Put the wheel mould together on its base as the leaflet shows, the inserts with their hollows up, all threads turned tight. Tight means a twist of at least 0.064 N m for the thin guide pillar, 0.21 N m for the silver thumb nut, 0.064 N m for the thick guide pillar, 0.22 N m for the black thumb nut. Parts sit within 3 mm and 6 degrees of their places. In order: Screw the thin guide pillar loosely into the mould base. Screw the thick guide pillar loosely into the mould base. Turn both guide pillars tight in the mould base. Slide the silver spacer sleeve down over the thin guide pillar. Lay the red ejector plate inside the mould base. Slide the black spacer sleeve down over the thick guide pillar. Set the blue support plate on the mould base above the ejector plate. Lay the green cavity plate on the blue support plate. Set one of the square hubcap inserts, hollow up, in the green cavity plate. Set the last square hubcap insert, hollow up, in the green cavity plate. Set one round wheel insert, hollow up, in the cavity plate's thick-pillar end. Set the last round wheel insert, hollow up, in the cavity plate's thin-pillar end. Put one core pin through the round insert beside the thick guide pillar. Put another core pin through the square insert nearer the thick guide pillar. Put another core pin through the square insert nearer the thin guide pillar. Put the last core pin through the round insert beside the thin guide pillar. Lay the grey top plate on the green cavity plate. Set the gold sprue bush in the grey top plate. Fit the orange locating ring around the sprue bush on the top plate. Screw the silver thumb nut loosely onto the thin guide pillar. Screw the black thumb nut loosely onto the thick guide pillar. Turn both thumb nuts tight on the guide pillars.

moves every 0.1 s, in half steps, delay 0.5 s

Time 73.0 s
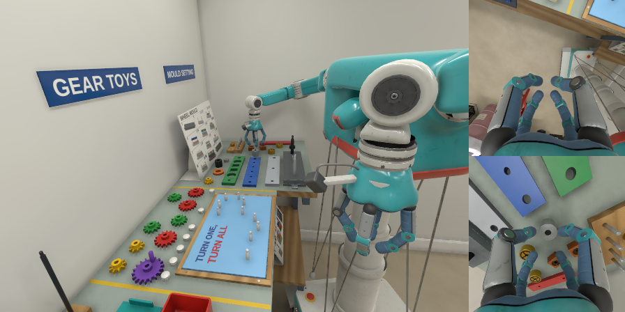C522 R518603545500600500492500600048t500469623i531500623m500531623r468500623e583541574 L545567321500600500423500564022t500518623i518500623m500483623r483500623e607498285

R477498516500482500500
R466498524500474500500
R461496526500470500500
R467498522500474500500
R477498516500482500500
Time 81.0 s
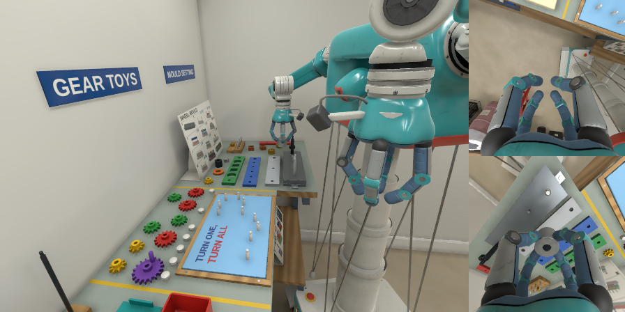C522 R544577475499600500400499509030t500479623i521500622m500523623r478500622e547535546 L545546321500600500423500564022t500518623i518500623m500483623r483500623e607482284

R502510499
R500508500
R500506500
hold
hold
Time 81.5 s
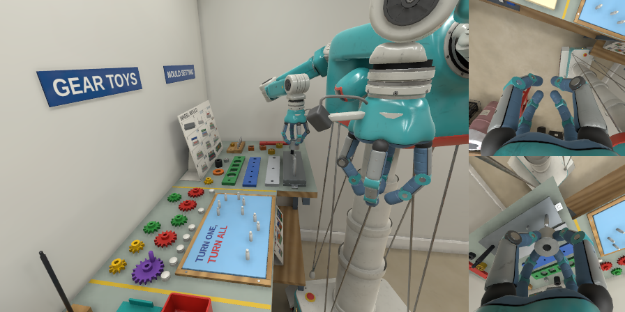C522 R552577465500600500400500492030t500479623i521500622m500522622r478500622e539534535 L545546321500600500423500564022t500518623i518500623m500483623r483500623e607482284

hold
hold
hold
R504506499
R506514500501500498500
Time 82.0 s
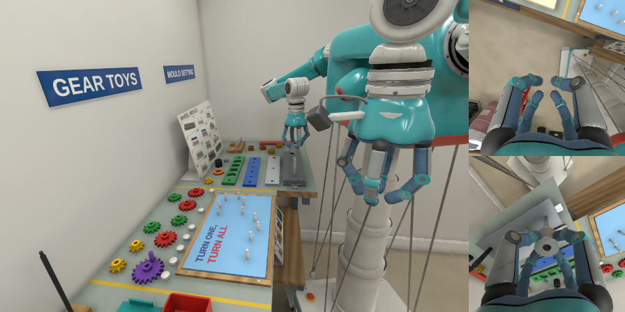C522 R552579465500600499400500492030t500479623i521500622m500522622r478500622e540536536 L545546321500600500423500564022t500518623i518500623m500483623r483500623e607482284

R506516500m499464475
R502516501m499464475
R500520500m499464475
R501528498m499464475
R502534499m499464475
R502536501m499464475
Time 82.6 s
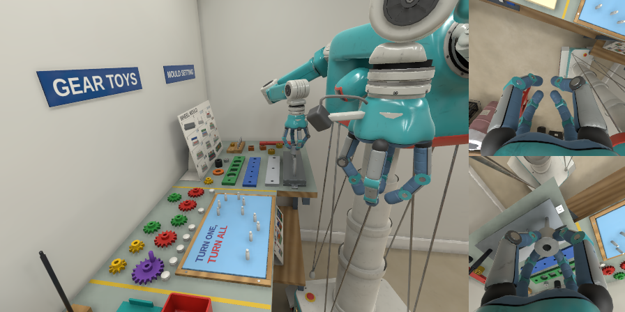C522 R552582465501600500400501492030t500479623i521500622m500522622r478500622e541537536 L545546321500600500423500564022t500518623i518500623m500483623r483500623e607482284

R502538501m499464475
R502538499m499464475
R502536499m499464475
R502536499m499464475
R502536499m498464475
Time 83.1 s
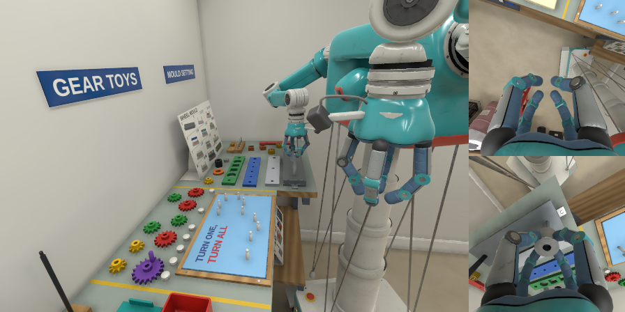C522 R552591465501600500400501492030t500479623i521500622m500522622r478500622e544541537 L545546321500600500423500564022t500518623i518500623m500483623r483500623e607482284

R502534501m498464475
R502524501m498464475
R502516499m498464475
Rm498464475
Rm498464475
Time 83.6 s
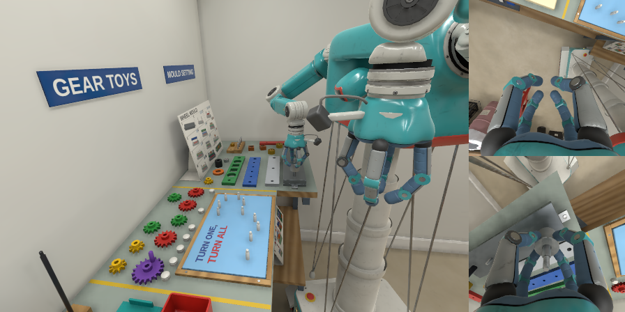C522 R552602464501600500400501492030t500479623i521500622m500523622r478500622e548546537 L545546321500600500423500564022t500518623i518500623m500483623r483500623e607482284

Rm498464475
Rm498464475
Rm498464475
Rm498464475
Rm498464475
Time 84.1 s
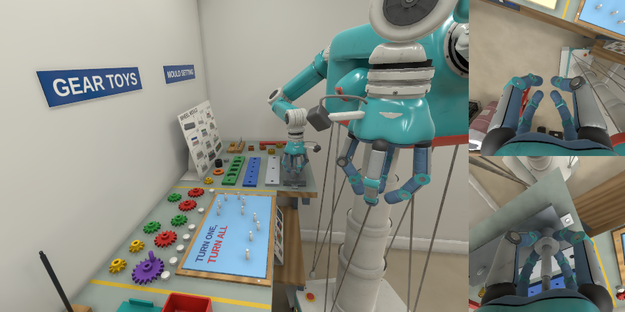C522 R552607464501600500400501492030t500479623i521500622m500523622r478500622e549548537 L545546321500600500423500564022t500518623i518500623m500483623r483500623e607482284

Rm498464475
R502498499t500520489i472500483m498471483r529500483
Rt500507497i490500496m499489496r511500496
R502496499500502500500t500499500i501500500m500501500r499500500
Rt500498500i502500500m500502500r498500500
R502494501498498499500t500497500i503500500m500502500r498500500
R502476501t500496500i503500500m500503500r497500500
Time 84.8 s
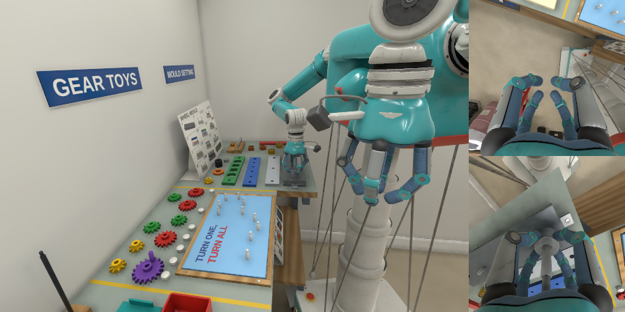C522 R552607464501600500400501492030t500479623i521500622m500523623r477500622e549548537 L545546321500600500423500564022t500518623i518500623m500483623r483500623e607482284

R500452500t500488500i512500500m500512500r488500500
R499434502t500484500i517500500m500517499r484500500e475472499
R497424503t500487500m500513500r487500500
R498420506502502501500r493500500
R494426515502504501500i504500500
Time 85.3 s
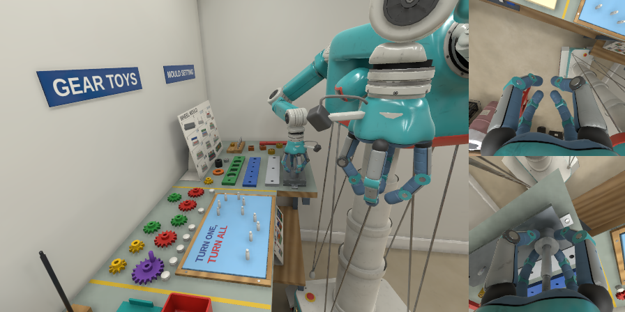C522 R552606464501600499400501492037t500475623i524500623m500526623r474500623e550548537 L545546321500600500423500564022t500518623i518500623m500483623r483500623e607482284

R478454548500512500500
R463484579500520500500
R464500598500524500500
R471504602500526500500
R481502603502526501500
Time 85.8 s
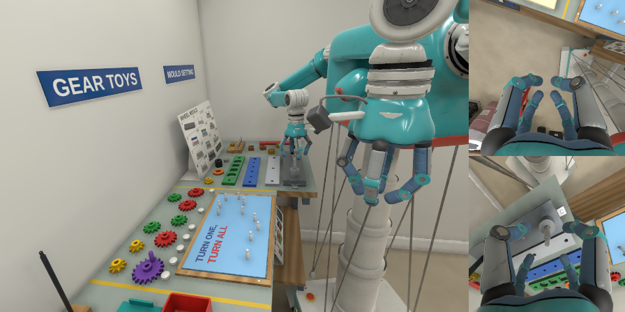C522 R552586466500600500400500493069t500459623i541500623m500542623r459500623e543538538 L545546321500600500423500564022t500518623i518500623m500483623r483500623e607482284

R491502604502524501500
R501502606500524500500
R509502607500526500500
R520500604500526500500
R529500600500524500500
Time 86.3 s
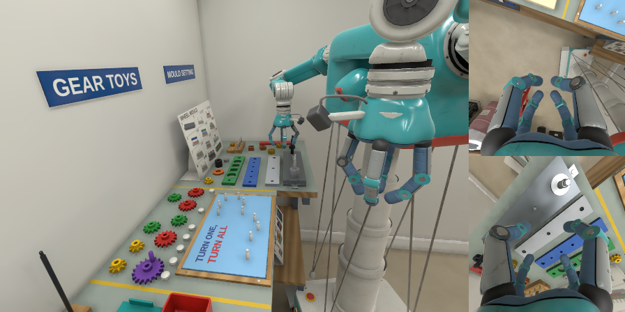C522 R543584488500600499401500512070t500459623i542500623m500542623r458500623e554527557 L545546321500600500423500564022t500518623i518500623m500483623r483500623e607482284

R533502601500524500500
R531502601502524501500
R527502601502524501500
R522502604500524500500
R518508605500524500500
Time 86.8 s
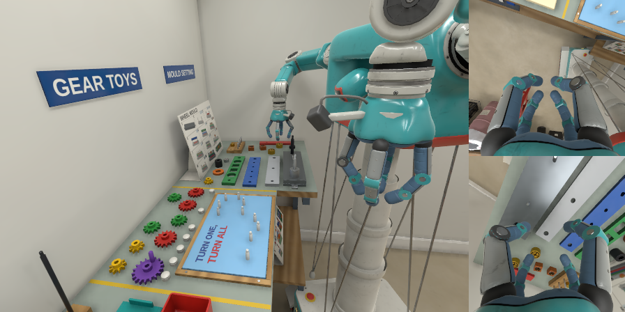C522 R546585519500600499407501537070t500459623i542500623m500542623r458500623e581501575 L545546321500600500423500564022t500518623i518500623m500483623r483500623e607482284

R516514604500524500500
R512526601500524500500
R509534598500524500500
R506546593500522500500
R506552589500522500500
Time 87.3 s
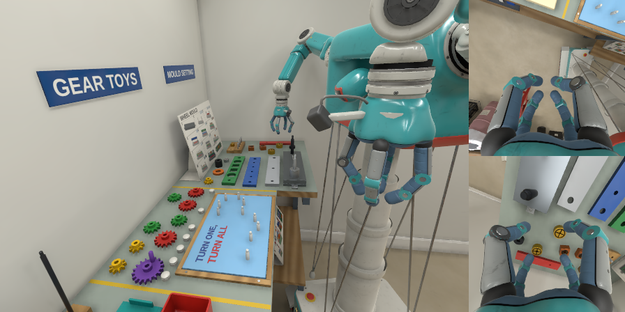C522 R552586544500600500417500555070t500459623i542500623m500542623r458500623e592482575 L545546321500600500423500564022t500518623i518500623m500483623r483500623e607482284

R503552584500520500500
R503548578502518501500
R503538561502514501500
R503524540500510500500
R503510520
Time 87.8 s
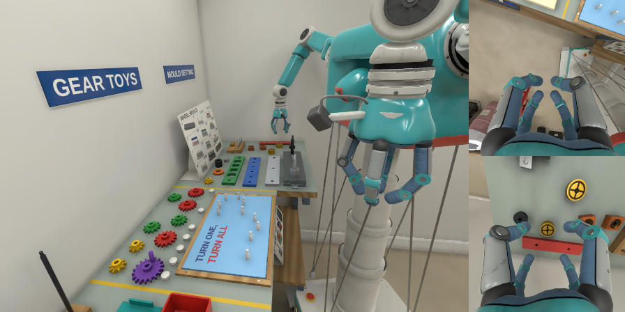C522 R555598573500600499432501574070t500459623i542500623m500542623r458500623e594483575 L545546321500600500423500564022t500518623i518500623m500483623r483500623e607482284

R500502506
hold
hold
hold
R500514500502502501500
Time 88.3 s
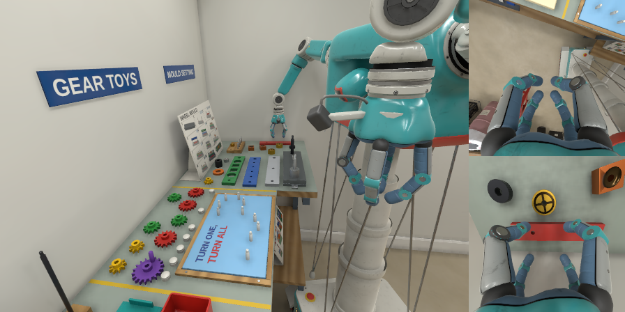C522 R555607588500600499441501581070t500459623i542500623m500542623r458500623e593492577 L545546321500600500423500564022t500518623i518500623m500483623r483500623e607482284

R499530502
R499538502502500499500
R500538500e487534501
R501532498
R498526499
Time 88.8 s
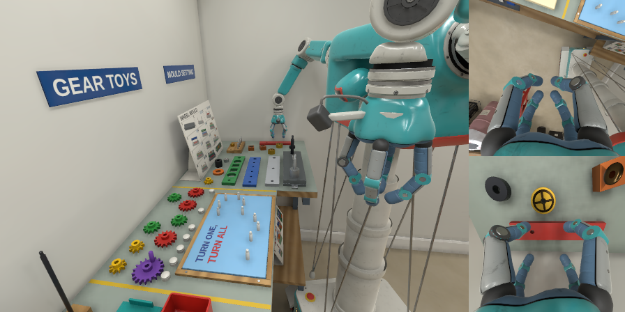C522 R555608588500600500442500581070t500459623i542500623m500542623r458500623e593494577 L545546321500600500423500564022t500518623i518500623m500483623r483500623e607482284

R502514501
R502504501
hold
hold
hold
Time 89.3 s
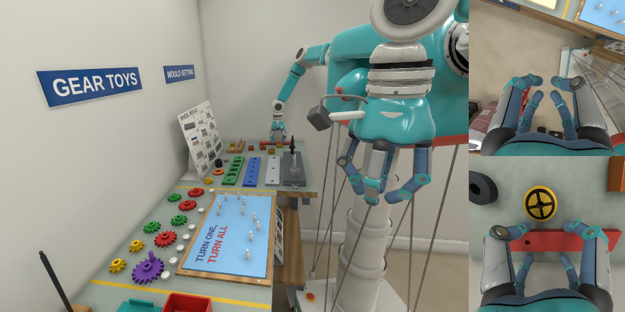C522 R555618588500600501442499581070t500459623i542500623m500542623r458500623e590502577 L545546321500600500423500564022t500518623i518500623m500483623r483500623e607482284

Rt500505500i495500500m500495500r505500500
R500496500499502502500
Rt500505500i495500500m500495500r505500500
R502498501500500500500t500505500i495500500m500495500r505500500
Rt500505500i495500500m500495500r501500500
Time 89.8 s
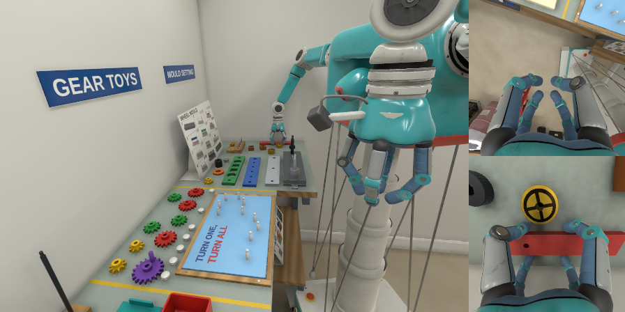C522 R555619588500600501442499581070t500459623i542500623m500542623r458500623e590503577 L545546321500600500423500564022t500518623i518500623m500483623r483500623e607482284

Rt500499500i501500500m500498500
R500498500t500510497i485500496m500485496r516500496
Rt500521492i470500489m500470488r532500488
Rt500529487i461500480m500461479r540500479
Rm500462480r538500480
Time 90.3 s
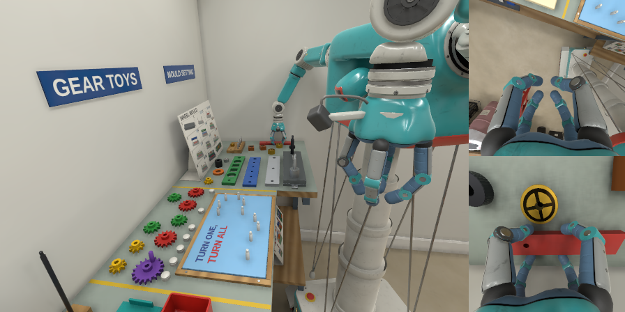C522 R555619588500600501442499581057t500465623i536500623m500536623r463500623e590503577 L545546321500600500423500564022t500518623i518500623m500483623r483500623e607482284

Ri463500481
R500492500m500463481
R499472498
R493452494500496500500
R476450474500484500500
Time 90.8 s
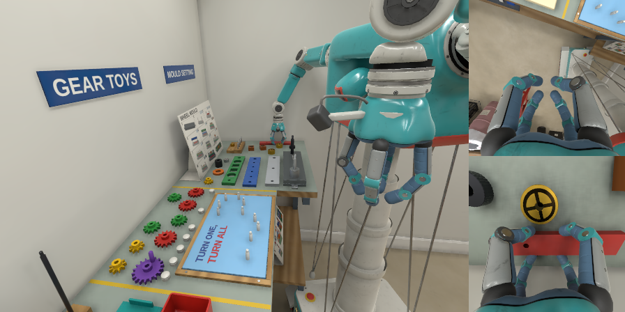C522 R555619588500600501442499581052t500467622i533500622m500533622r466500622e590503577 L545546321500600500423500564022t500518623i518500623m500483623r483500623e607482284

R458454450500472500500
R446460435500466500500
R446462426500462500500
R456468421499462502500
R467474418499464502500
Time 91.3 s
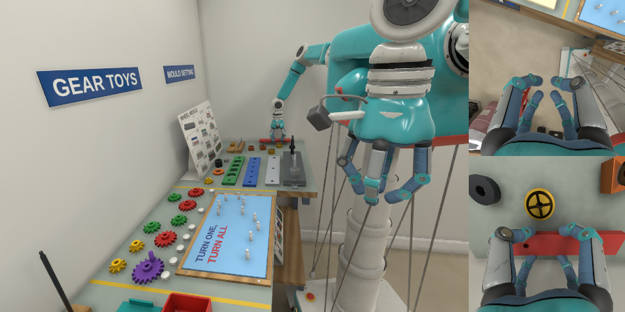C522 R552611585500600501438499578052t500468622i533500622m500533622r466500622e591497577 L545546321500600500423500564022t500518623i518500623m500483623r483500623e607482284

R481480422500464500500
R491486423498464499500
R500490419498464499500
R503492411499462502500
R505492410499462502500
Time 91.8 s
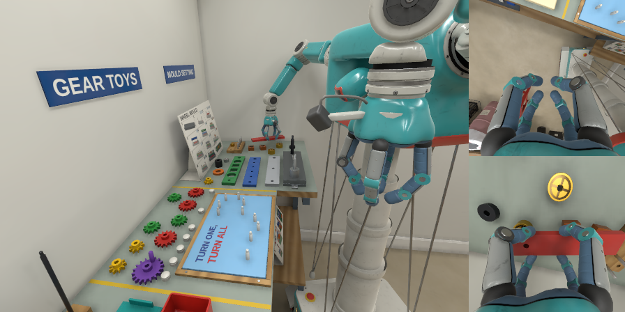C522 R540603566499600501415499553052t500468622i533500622m500533622r466500622e587495576 L545546321500600500423500564022t500518623i518500623m500483623r483500623e607482284

R505492410498464499500
R503492409498464499500
R503492409500462500500
R504490407499462502500e461544485
R505492410499462502500e456542481
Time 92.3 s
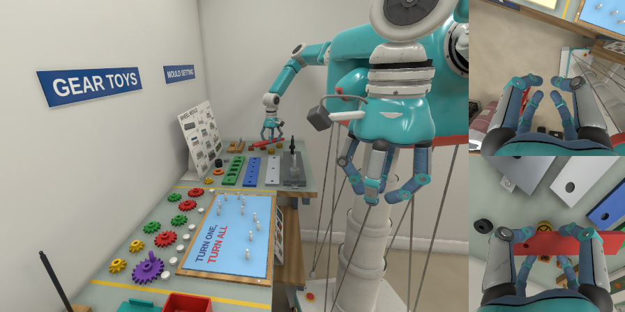C522 R539601543499600501402499520052t500468622i533500622m500533622r466500622e584500576 L545546321500600500423500564022t500518623i518500623m500483623r483500623e607482284

R507492417498462499500
R511492424498464499500
R531494434500464500500
R553494445500464500500
R567494461498464499500
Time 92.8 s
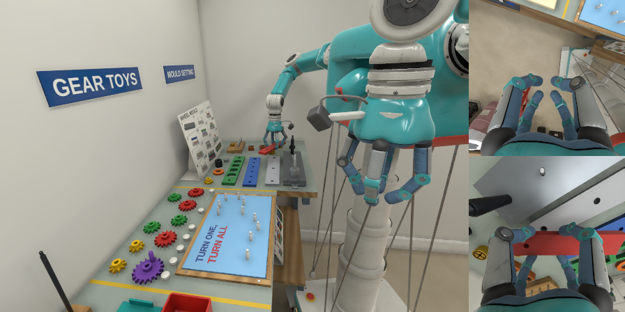C522 R540600518498600500401498485052t500468622i533500622m500533622r466500622e574512572 L545546321500600500423500564022t500518623i518500623m500483623r483500623e607482284

R571496479499468498500
R553504490499478498500
R531510494500488500500
R513512498500496500500
R504510499
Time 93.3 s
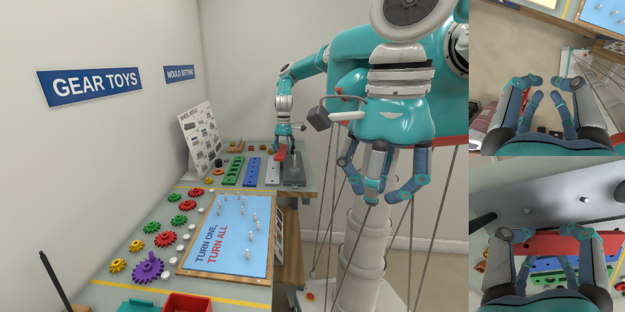C522 R549599502499600500410499455052t500468622i533500622m500533622r466500622e568520568 L545546321500600500423500564022t500518623i518500623m500483623r483500623e607482284

R500510500
R500508500
hold
hold
hold
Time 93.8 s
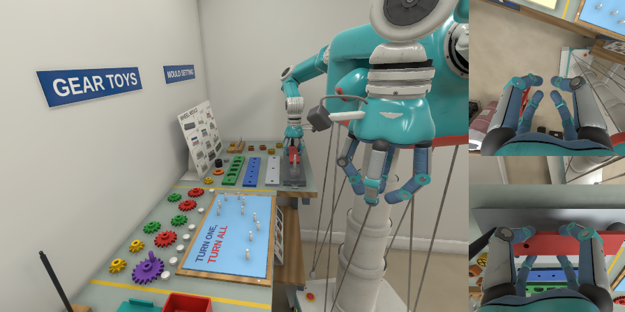C522 R558602500500600500418500443052t500468622i533500622m500533622r466500622e570525568 L545546321500600500423500564022t500518623i518500623m500483623r483500623e607482284

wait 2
R502506501
R504514501502502501500
R504516501
R502514501
R500514500
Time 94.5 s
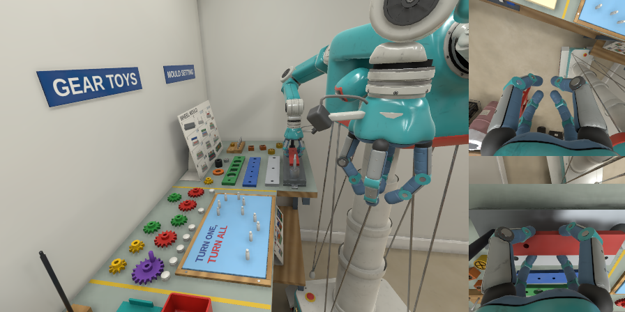C522 R558603500500600499418500443052t500468622i533500622m500533622r466500622e570525567 L545546321500600500423500564022t500518623i518500623m500483623r483500623e607482284

R502514501
R502514501
R502512501
hold
R502500501t500526489i463499481r537499481
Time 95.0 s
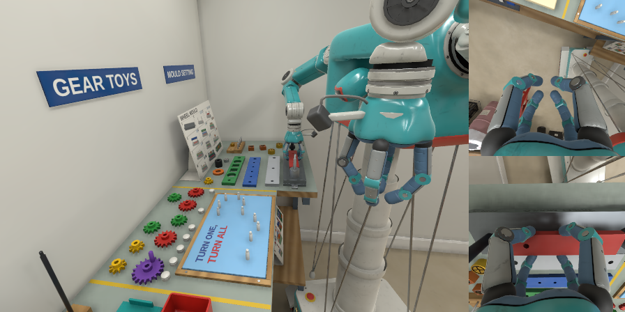C522 R558608500500600500417500444052t500468622i533500622m500533622r466500622e571528567 L545546321500600500423500564022t500518623i518500623m500483623r483500623e607482284

hold
hold
Ri463499481r537499481
Ri463499481r537499481
Ri463499481r537499481
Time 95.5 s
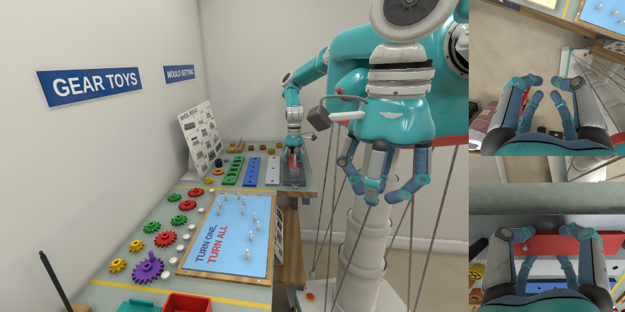C522 R558611500500600500417500444052t500468622i533500622m500533622r466500622e571530566 L545546321500600500423500564022t500518623i518500623m500483623r483500623e607482284

Ri463499480r537499481
Rt500520492i470499487m500471487r530499487
Rt500507498i489500497m500489497r511500497
R502496501500502500500t500499500i501500500m500501500r499500500
Rt500498500i502500500m500502500r498500500
R502494501500500500500t500497500i502500500m500502500r498500500
R502484499500498500500t500497500i503500500m500503500r497500500
R502470499t500493500i507500500m500507500r494500500
R500466500m500507500r494500500
R500472500m500505500r496500500
R500484500m500502500
hold
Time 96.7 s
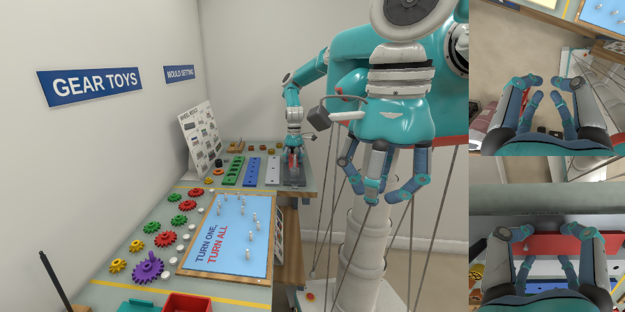C522 R559611500500600500417500444059t500464622i537500623m500537623r462500623e571530566 L545546321500600500423500564022t500518623i518500623m500483623r483500623e607482284

Rt500499501
hold
R498498501t500504500i496500500m500496500r504500500
R478496504t500512500i488500500m500488500r512500500
R452496509t500507499i489500499m500489499r511500499
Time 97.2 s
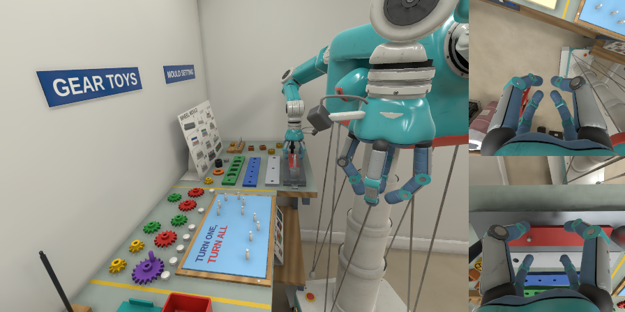C522 R559605500500600500417500444072t500458622i543500623m500543623r457500623e570527567 L545546321500600500423500564022t500518623i518500623m500483623r483500623e607482284

R425498514t500502500i498500500m500498500r502500500
R406496517t500502500i498500500m500498500r502500500
R397496518498500499500t500512497i485500496m500485496r515500496e464478488
R394496520t500502500i498500500m500498500r502500500
R394496520t500506499i492500499m500492499r508500499
R394494520t500497502i505500502m500504502r495500502
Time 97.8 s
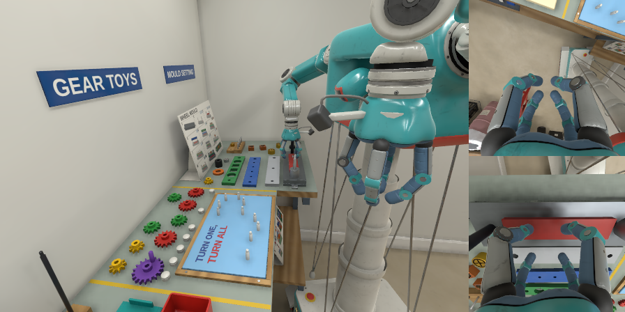C522 R553604501500600500417500444056t500465623i535500623m500535623r465500623e569525567 L545546321500600500423500564022t500518623i518500623m500483623r483500623e607482284

R394494520t500498501
R394496520m500504501
R394496520501500502500
R394494520503500503500
R394494520505500506500
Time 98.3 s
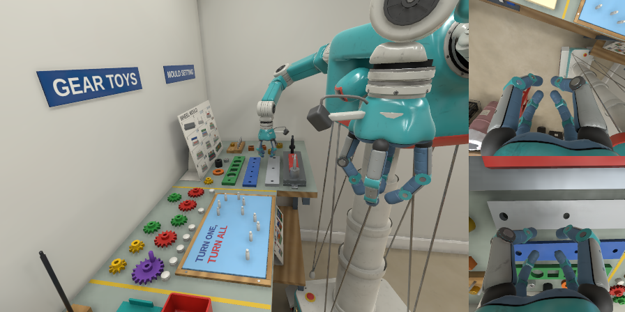C522 R523604507500600500417500444042t500472622i527500621m500527622r473500622e558521562 L545546321500600500423500564022t500518623i518500623m500483623r483500623e607482284

R395496518509500507500
R399496519510500509500
R407494519510500509500
R427494514507500506500
R452496509505500506500
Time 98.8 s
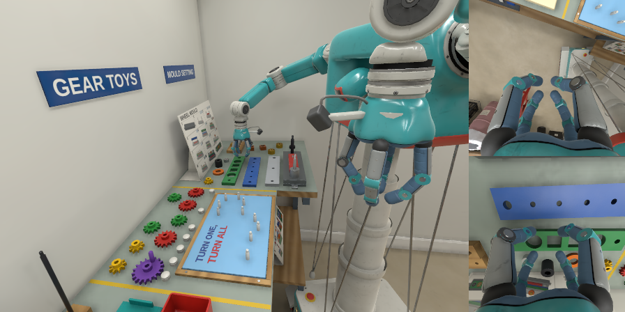C522 R494603512499600501417500444048t500469623i531500623m500531623r469500623e546524552 L545546321500600500423500564022t500518623i518500623m500483623r483500623e607482284

R476496505
hold
hold
R502498501
hold
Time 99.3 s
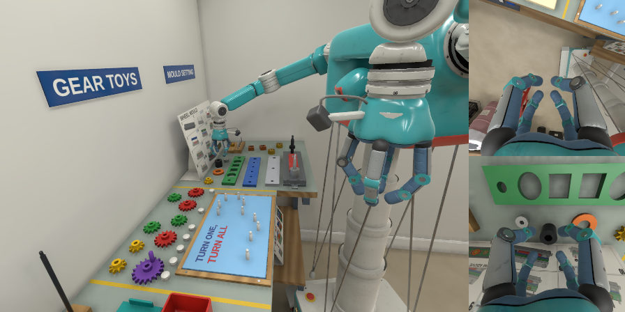C522 R470602516494600507418499443048t500469623i531500623m500531623r469500623e536526537 L545546321500600500423500564022t500518623i518500623m500483623r483500623e607482284

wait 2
R502514499
R504530499
R505538497e498516485
R504538499
R502532501
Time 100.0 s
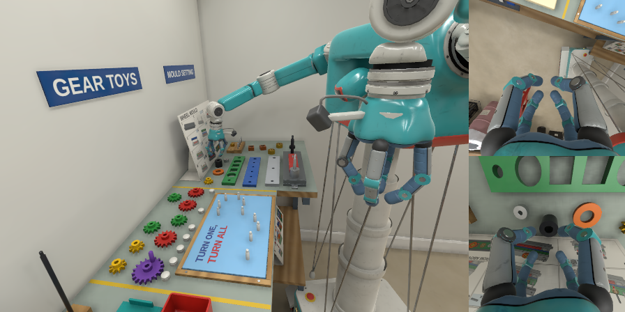C522 R468602516492599508418498443048t500469623i531500623m500531623r469500623e536526537 L545546321500600500423500564022t500518623i518500623m500483623r483500623e607482284

R502526499
R502512501502500501500
hold
hold
hold
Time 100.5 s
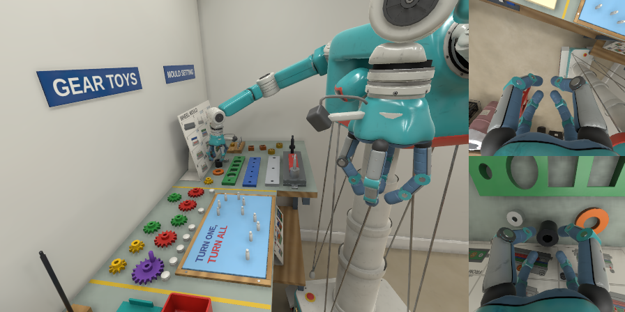C522 R468611516492599508417498444048t500469623i531500623m500531623r469500623e536530533 L545546321500600500423500564022t500518623i518500623m500483623r483500623e607482284

R500498500500502500500t500505500i496500500m500496500r505500500
hold
Rt500505500i496500500m500496500r505500500
Rt500505500i496500500m500496500r505500500
R502496501t500505500i496500500m500496500r505500500
Rt500499500i496500500m500496500r505500500
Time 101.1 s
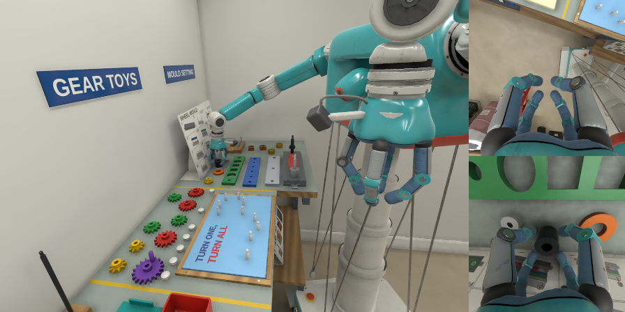C522 R468614516492599509417499444048t500469623i531500623m500531623r469500623e536531532 L545546321500600500423500564022t500518623i518500623m500483623r483500623e607482284

Rt500498500i496500500m500498500r502500500
Rt500507497i492500497m500492497r508500496
Rt500518493i478500490m500478490r522500489
Rt500523489i471500483m500471483r530500482
Rt500519490i473500485m500474485r527500485
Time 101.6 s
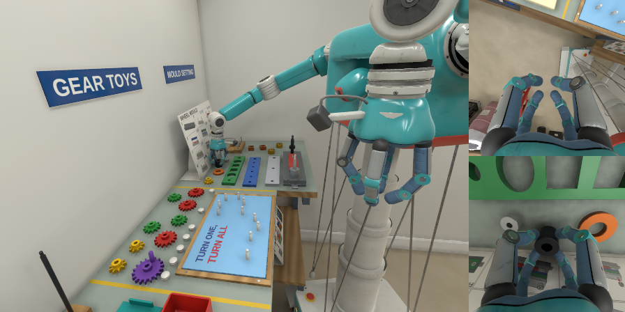C522 R468614516492599509417499444036t500476623i526500623m500525623r476500623e535531531 L545546321500600500423500564022t500518623i518500623m500483623r483500623e607482284

Ri474500486
R500496500500498500500m500474486
hold
hold
R502496499
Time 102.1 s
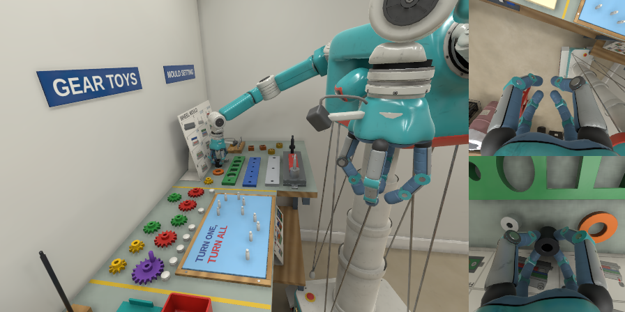C522 R468614516493599509417499444031t500478623i523500622m500523622r478500622e535531531 L545546321500600500423500564022t500518623i518500623m500483623r483500623e607482284

hold
L502496501
R502488501e506500502 L502488501e498498499
R502472501e510496501 L502474501e499486498
R500456500e513486499 L502460499e501472498
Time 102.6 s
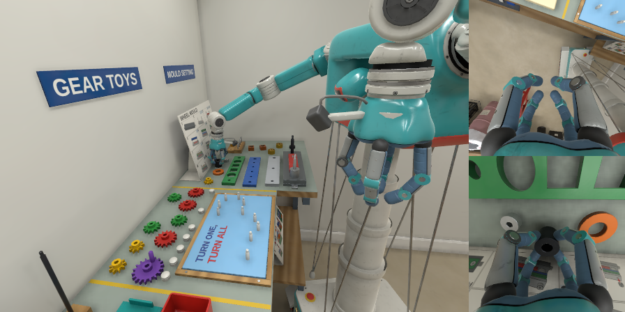C522 R468614516493599509417499444031t500478622i523500622m500522622r478500622e535531531 L545546321500600500423500564022t500518623i518500623m500483623r483500623e607482284

R501444498e512478503 L502448499e501466498
R502450499t500521489i471501483m500471483r529501483e510476503 L502452501e501468498
R502456501t500522488i469501482m500470482r531501481e507476498 L502460501e499470498
R502458501t500524487i468501480m500468480r532501479e507474496 L502460501e499468498
R500456500t500526485i465501477m500465477r535501476e506472495 L502458499e498466499
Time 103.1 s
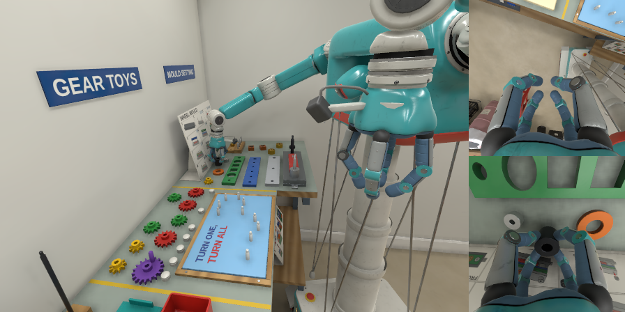C522 R468611516493599509417499444031t500478622i523500622m500522622r478500622e536531532 L545542321500600500423500564022t500518623i518500623m500483623r483500623e607481283

R502458499i465501477r535501476e506474495 L502460499e498466499
R502462499i465501476r535501476e506476493 L502462501e498468499
R501464498i465501477r535501477e507478491 L502466501e499472498
R502476501e506486487 L502478501e497482497
Ri466501477r535501477e505498489
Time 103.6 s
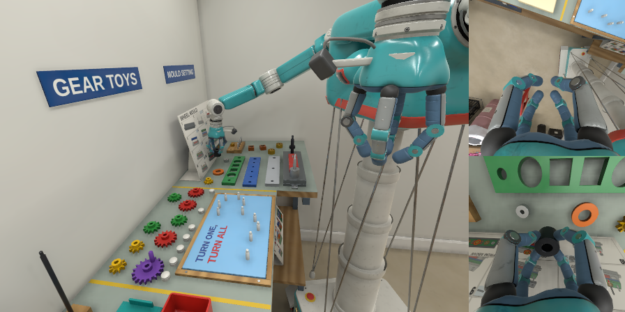C522 R468598516493599509417499444031t500478622i523500622m500522622r478500622e539525531 L545530321500600500423500564022t500518623i518500623m500483623r483500623e607472283

Ri465501477r535501477 L502498499
Ri465501477r535501477
R500494500499500502500i465501477r535501477
Ri465501477r535501477 L502496501
R514492502i465501477r535501477
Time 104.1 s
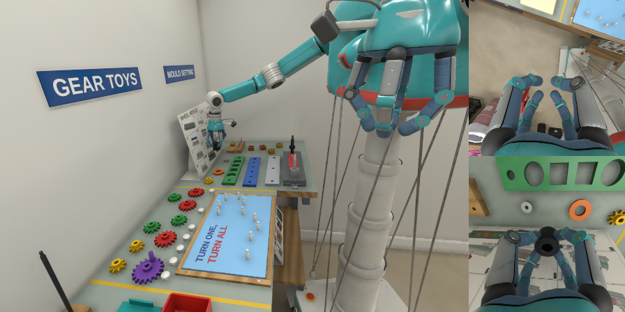C522 R468591516493599509417499444030t500478622i523500622m500522622r479500622e540519529 L545523322500600500423500564022t500518623i518500623m500483623r483500623e607464283

R534490504i465501477r535501477
R560486507i465501477r535501477
R585482508i465501477r535501477
R601480510i465502477r535502477
R605478510i465502477r534502477
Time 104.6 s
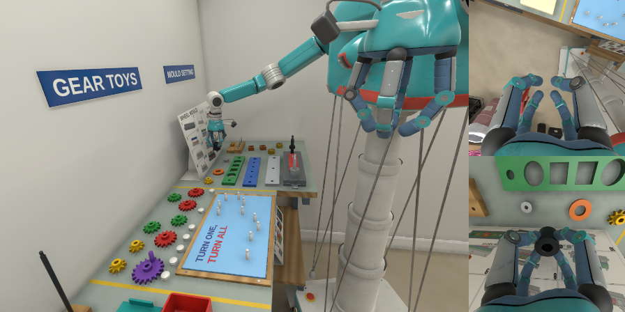C522 R469591516492599509417498444030t500478622i523500622m500522622r479500622e541519530 L545523321500600500423500564022t500518623i518500623m500483623r483500623e607464283

R605478510i465502477r534502477
R605478510i466502477r534502477
R605478510i466502477r534502477
R605478510i466502477r534502477
R605480510t500526484i466502477r534502477
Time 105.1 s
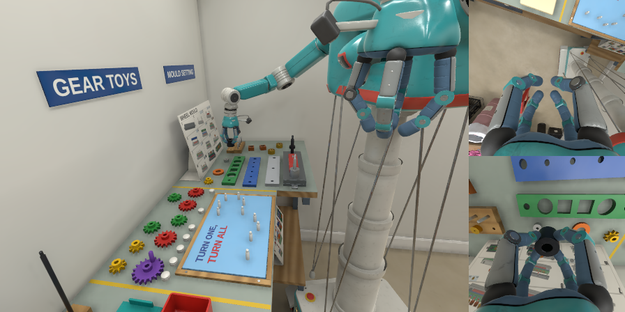C522 R491587519492599509417498444030t500478622i523500622m500522622r479500622e558522549 L545523321500600500423500564022t500518623i518500623m500483623r483500623e607464283

R604480509i466502477r534502477
R604480509i466502477r534502477
R603478511i466502477r534502477
R603478511i466502477r534502477
R604480509i466502477r534502477
